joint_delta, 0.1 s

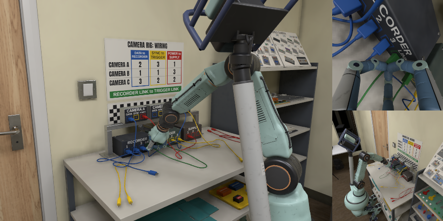R joints -18 6 112 -50 20 125, 547 114 882, 61 -3 -79, 32 -91 28, 1, tips 0 -9 133, 7 3 129, -7 6 134. Torso joints 91. Base. Camera -403 773 1296, 77 -61 -20, -62 -79 0

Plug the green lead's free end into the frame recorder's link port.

R498495507497501505513t500492499i508505503m493502499 B500500500
